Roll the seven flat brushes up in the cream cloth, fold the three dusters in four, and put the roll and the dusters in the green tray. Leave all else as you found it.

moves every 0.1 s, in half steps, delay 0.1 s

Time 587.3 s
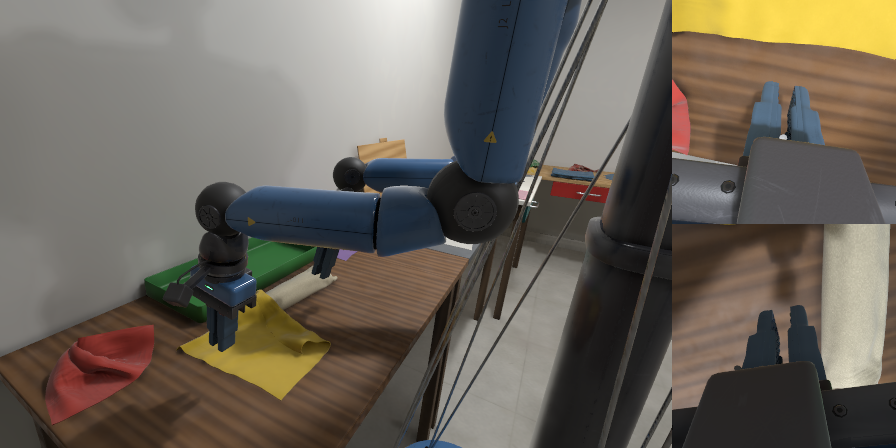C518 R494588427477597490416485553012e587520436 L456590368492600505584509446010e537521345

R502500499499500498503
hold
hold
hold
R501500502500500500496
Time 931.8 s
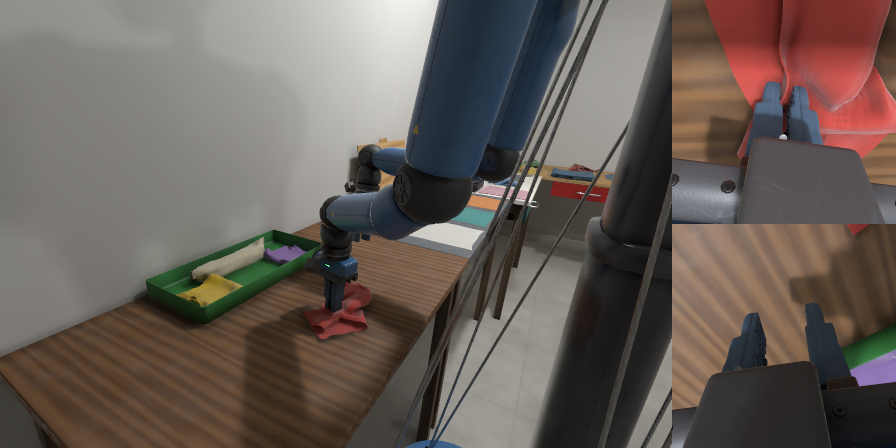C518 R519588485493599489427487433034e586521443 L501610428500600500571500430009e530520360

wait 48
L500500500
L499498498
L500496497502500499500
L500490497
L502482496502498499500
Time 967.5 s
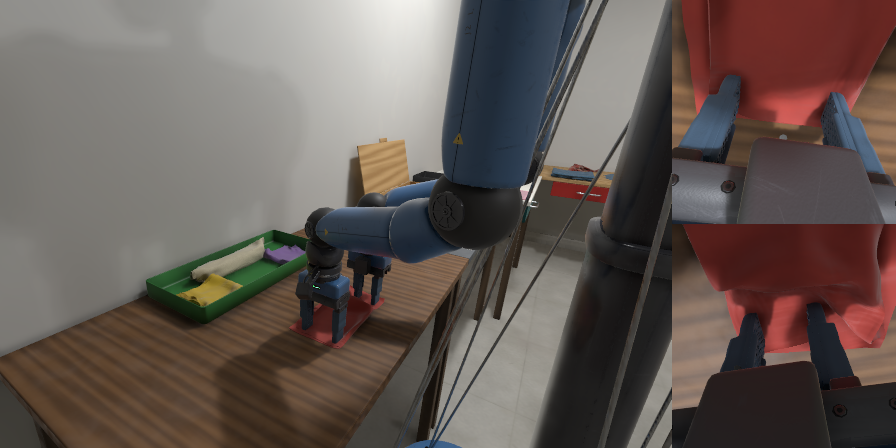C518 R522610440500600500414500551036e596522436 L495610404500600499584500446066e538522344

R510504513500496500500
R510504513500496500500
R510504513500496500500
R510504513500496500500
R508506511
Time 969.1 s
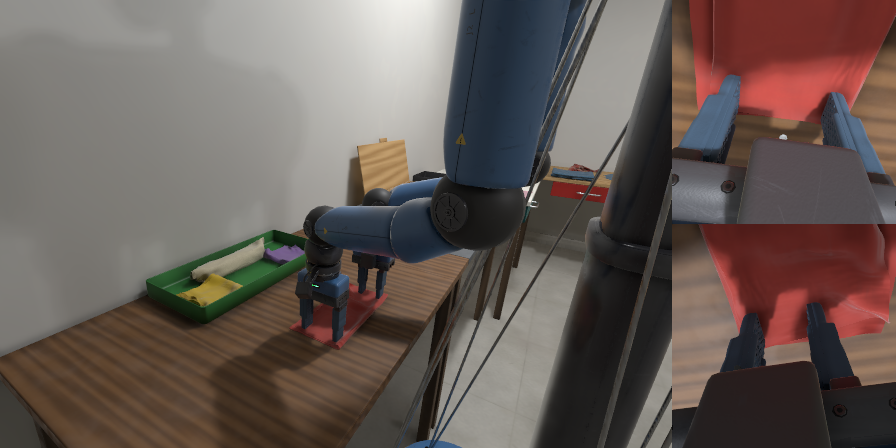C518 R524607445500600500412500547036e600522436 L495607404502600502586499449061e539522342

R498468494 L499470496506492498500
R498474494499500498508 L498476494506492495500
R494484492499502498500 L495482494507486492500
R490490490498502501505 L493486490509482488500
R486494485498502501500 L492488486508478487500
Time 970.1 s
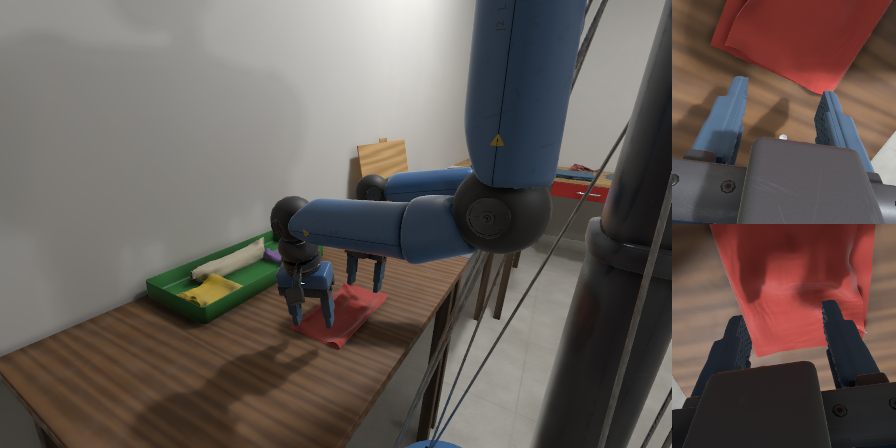C518 R519600437498600498413500550058e598522436 L491598397517597520597488478055e543521340

R475498466496502501500 L486494478510474483500
R475498466496504501504 L484494479511474484496
R475496466 L487494482509474486500
R475498466498502501505 L489494486508472484500
R477498465497502502500 L492494489510474483500
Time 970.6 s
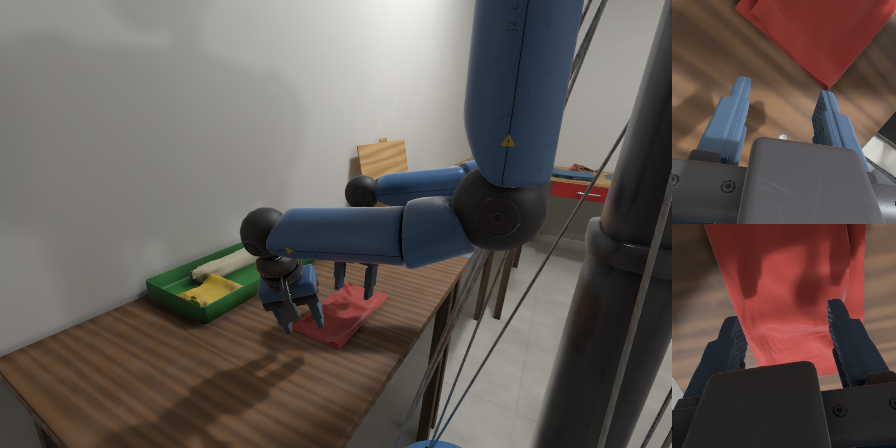C518 R512599427497600495415500552071e591522436 L487597392525591534596474501051e544521342

R479498468497502502504 L495496494510476483500
R480498473497502502500 L498498497507478480500
R481500474 L502500499505480476496
R482500476498502501500 L502504499504480475500
R485500476498502501503 L503506500504480472495
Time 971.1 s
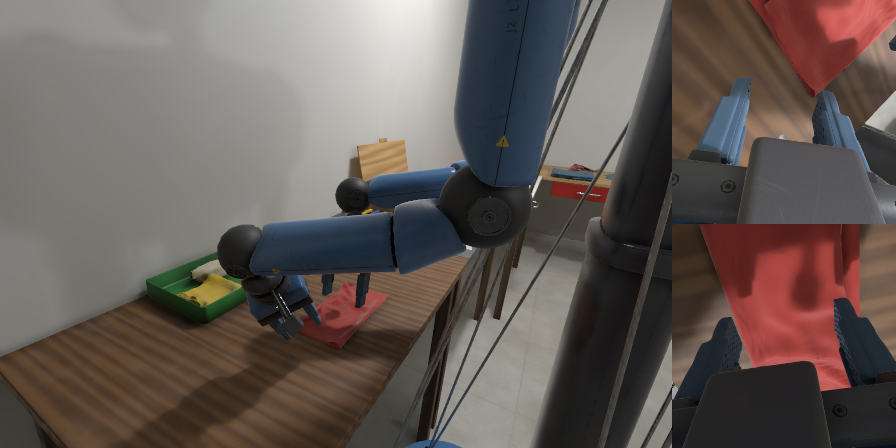C518 R506599419495600493416500554075e586521435 L486596390533582546587454519051e541522344

R485502476497500502500 L501506502505480474500
R483504478 L503508500504480472500
R485506476497500500500 L501510502506480471500
R485508476497500500500 L501512502506480471500
R484508479498500501500 L500512500505480474500
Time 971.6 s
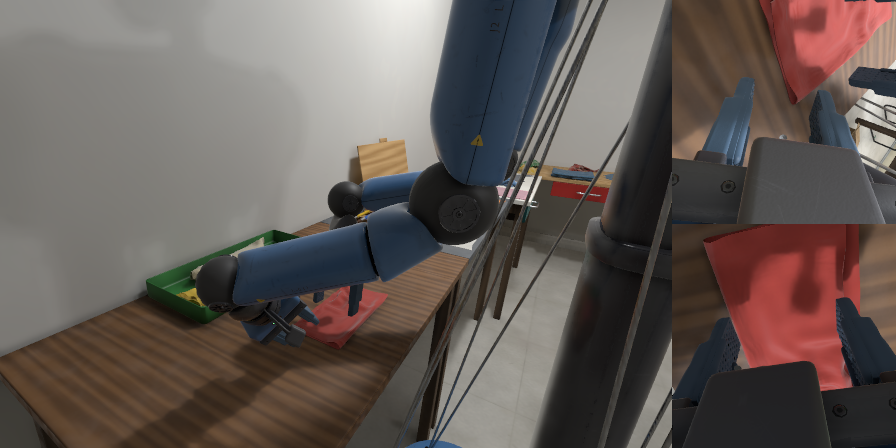C518 R501600412495599491416500554078e579520433 L487599391545568559564430532046e530522346

R486508481498500501504 L500510500504480475496
R487508480 L501510502504482475500
R490510483498500501505 L500508503505482476495
R490510487497500502500 L500506503503484478500
R492510489 L501506502504486479500
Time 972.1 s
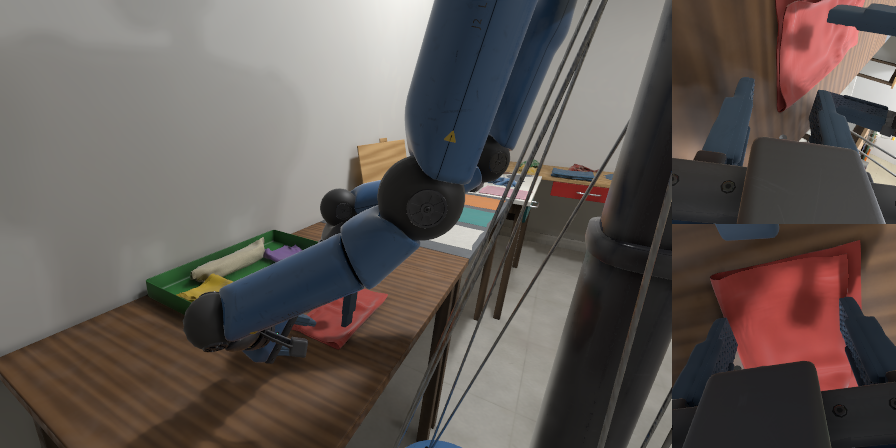C518 R498603408494599489416500554083e576520432 L487601391548555569541417538041e523521346

R496510491 L501504502504486482500
R495510494 L498502501502488483500
R498512497
R500514500 L500500500500498497500
R501516502
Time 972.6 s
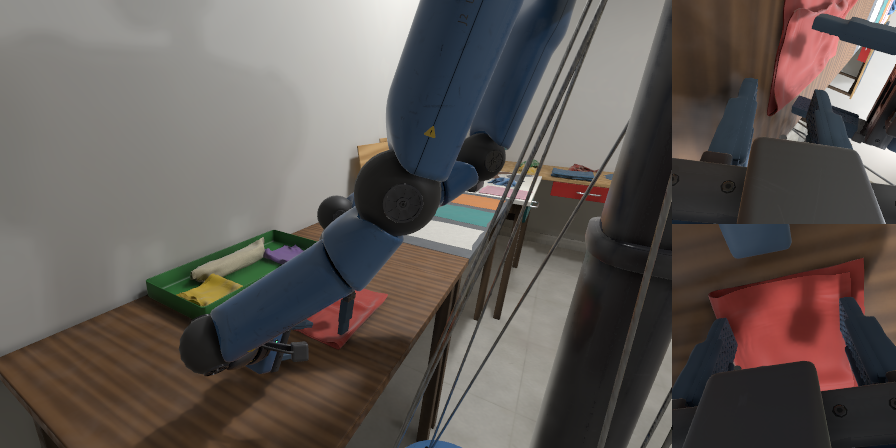C518 R496607406493599489416500554083e573519431 L486602391548547574525412539041e516519346

R501514502
R502512499
R500510500
hold
hold
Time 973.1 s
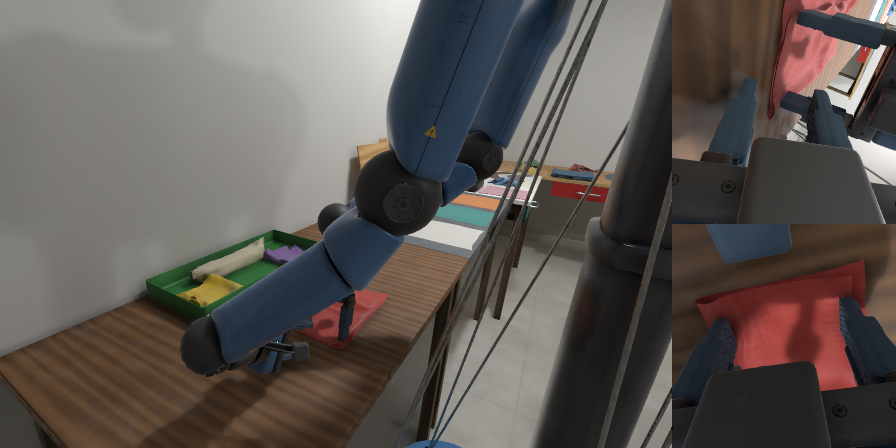C518 R496609406493599489416500554083e571518430 L487602391548547575525412539041e516519346

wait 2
R500502500
R499506498
R500506497
R502506499
hold
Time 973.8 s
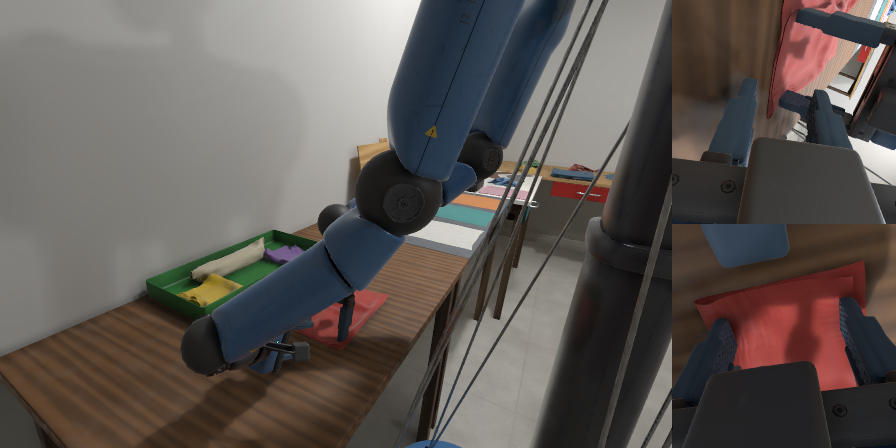C518 R496610406493599489416500554083e571518430 L487602391548547574526412539041e516519346

R502506499497500500495
R502504499
hold
hold
R503504500500500500495
hold
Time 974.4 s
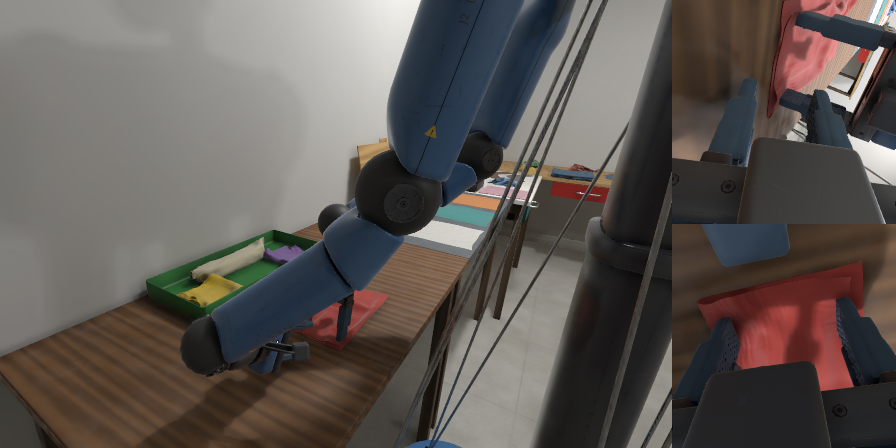C518 R496610406492599488416500554078e571518430 L487602391548547574526412539041e516519346

R503504500499500498494
hold
R503506500500500500495
R503504500
R503504500500500497494
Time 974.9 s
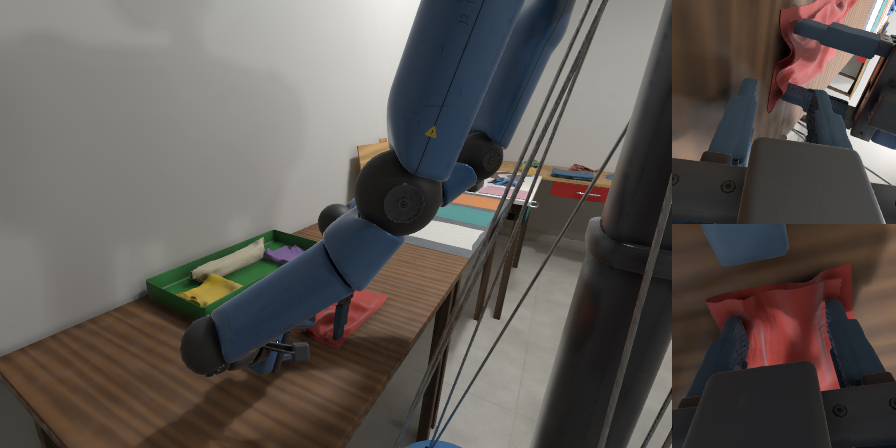C518 R496610406492599488416499554063e572519430 L487602391548547574525412539041e516519346

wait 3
R503506500
hold
hold
L500500503500498500497
L498500504500492500500
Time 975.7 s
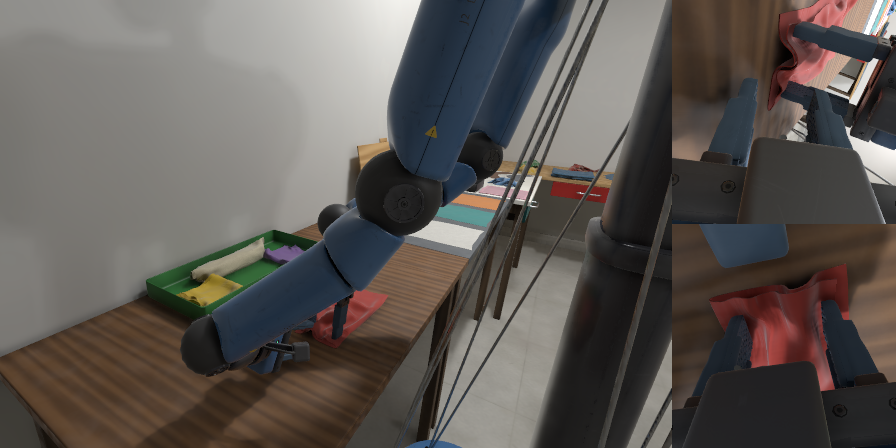C518 R496610406492599489416500554057e571518430 L487602391547547575525412539041e517520346

L499502508500488500500
L498504511500486500500
L498504511500486500497
L498504511500488500500
L498504511500488500500
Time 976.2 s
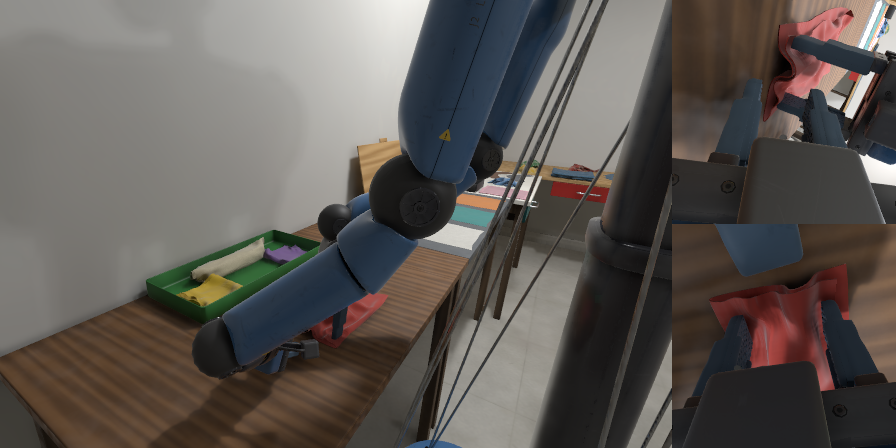C518 R496610406492599489416500554057e571518430 L486603393540547579521412542035e521520346

L500502513500488500500
L500502513500490500500
L501504512500490500500
L498504511500490500500
L498502511500490500500
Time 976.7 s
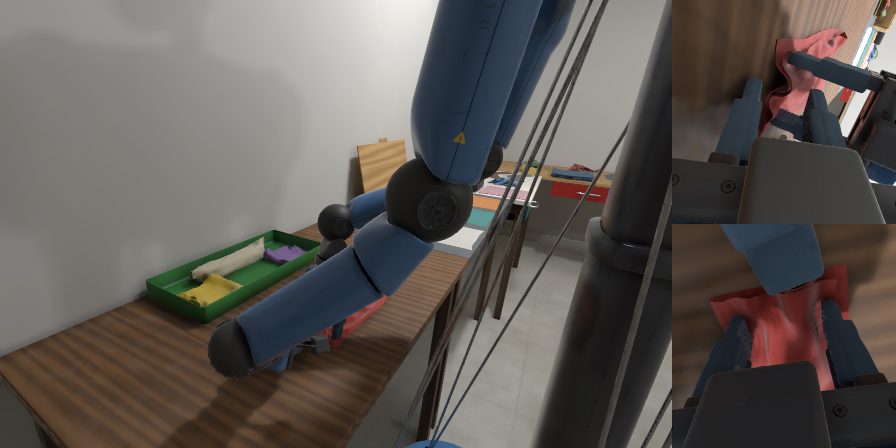C518 R496610406492599489416500554057e571518430 L487604397531547583516412544035e526521346

L498502511500490500497
L501502512500490500500
L501500512500492500500
L501502512500494500500
L503502510500496500500
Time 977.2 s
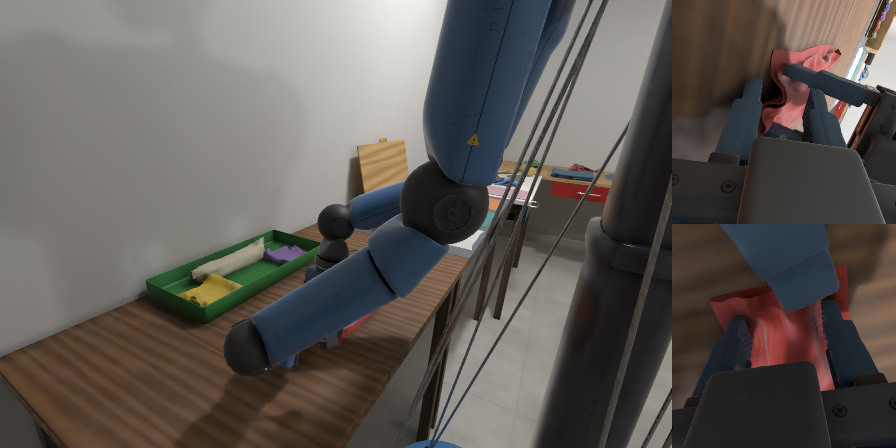C518 R496610406492599489416500554057e571518430 L486604400523547585513412545032e530522346

L503500510
L504500512
L504500512
L503500510
L502500509
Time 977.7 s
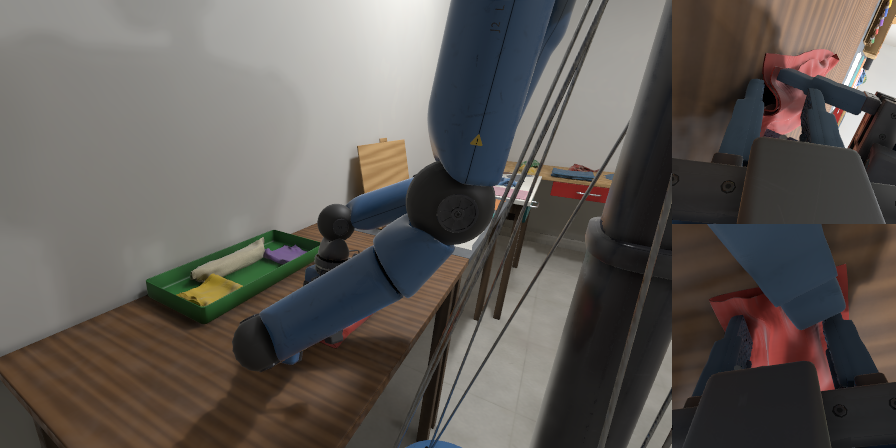C518 R496610406492599489416500554057e571518430 L488605403522547585512412545032e532522346

L503500508
L505500504
L504500499500502500500
L508500497
L509500496500504500500
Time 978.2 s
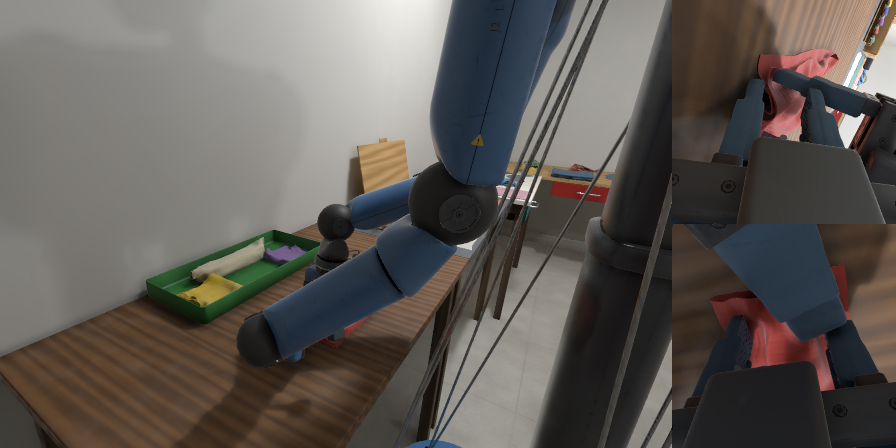C518 R496610406492599489416500554057e571518430 L489605404523547585512412545032e532522346

L509500496
L506500498500504500500
L506500501500508500500
L504498502500514500500
L505500504500518500500
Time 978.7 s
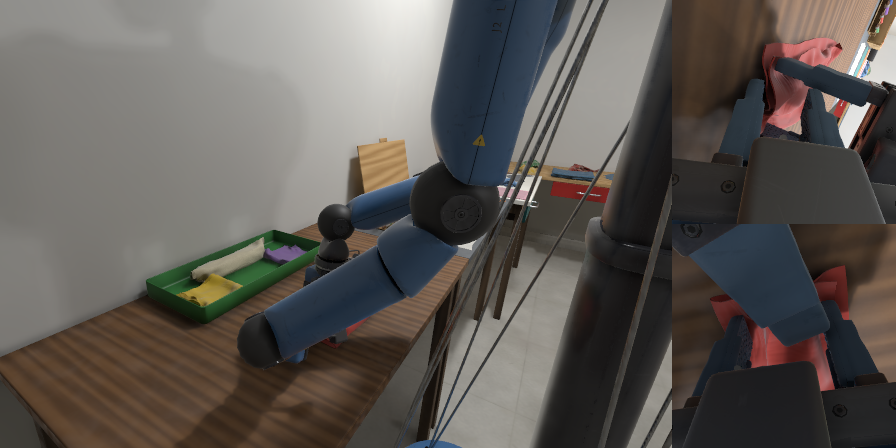C518 R496610406492599489416500554057e571518430 L491605404527547584515412545032e532522346

L505500506500520500500
L506500508500522500500
L504500509500522500500
L505500506499518498500
L504498502499514498500
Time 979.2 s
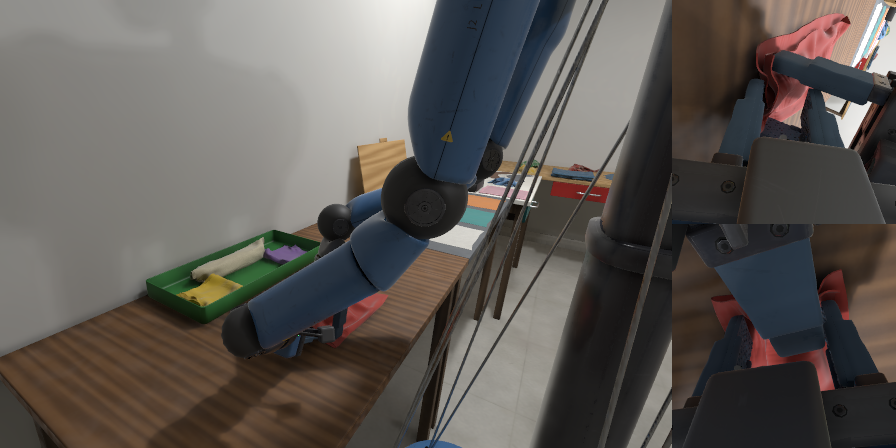C518 R496610406492599489416500554057e571518430 L493605405543547577523412541032e522520349

L503498500500510500500
hold
hold
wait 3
L496500495
L494500489
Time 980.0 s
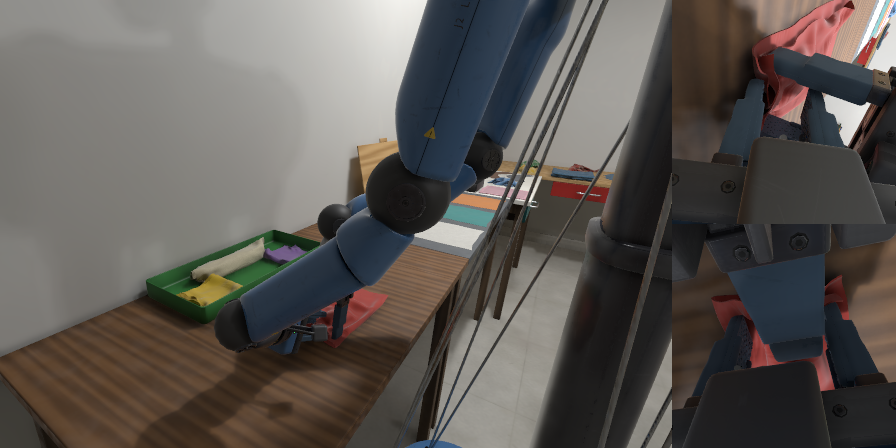C518 R496610406492599489416500554057e571518430 L493604406548547574526412539032e520520349

L491500482
L489498476500500500503
L487498470
L486498468
L486498471
